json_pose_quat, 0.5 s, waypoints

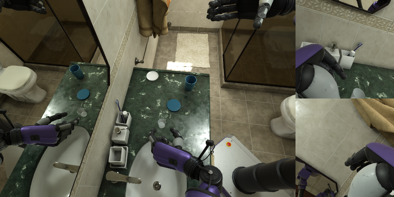R 669 -4 538, -12 99 -1, 99 12 -3, 168, tips 26 -19 216, 37 182 218, 7 183 219, -22 184 213, -49 181 180. L 562 432 102, 68 -41 -61, -55 -83 -5, 45, tips 26 -32 218, 27 -132 219, 11 -76 130, -17 -70 116, -38 -68 105. Camera 347 611 950, 44 -23 -87, -57 -82 -7
{"right": {"position": [0.669, -0.004, 0.538], "rotation": [0.535, -0.477, -0.524, -0.459], "gripper": 0.168, "thumb": [0.026, -0.019, 0.216], "index": [0.037, 0.182, 0.218], "middle": [0.007, 0.183, 0.219], "ring": [-0.022, 0.184, 0.213], "little": [-0.049, 0.181, 0.180]}, "left": {"position": [0.562, 0.432, 0.102], "rotation": [0.104, 0.855, -0.269, 0.431], "gripper": 0.045, "thumb": [0.026, -0.032, 0.218], "index": [0.027, -0.132, 0.219], "middle": [0.011, -0.076, 0.130], "ring": [-0.017, -0.070, 0.116], "little": [-0.038, -0.068, 0.105]}}

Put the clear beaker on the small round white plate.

{"right": {"position": [0.669, -0.005, 0.538], "thumb": [0.026, -0.018, 0.216]}, "left": {"position": [0.574, 0.425, 0.089], "rotation": [0.123, 0.854, -0.235, 0.447], "ring": [-0.017, -0.070, 0.115], "little": [-0.037, -0.068, 0.105]}}
